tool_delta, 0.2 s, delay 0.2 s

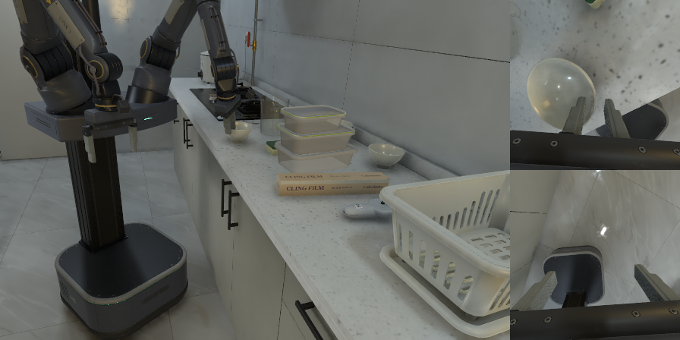R -366 355 900, 0 100 0, -64 0 -77, 110. L -68 368 1225, 10 96 26, -38 28 -88, 26. Base. Camera 1264, 2 39 92, 100 -6 0

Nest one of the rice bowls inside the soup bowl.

R500500500 L501500502500500500474
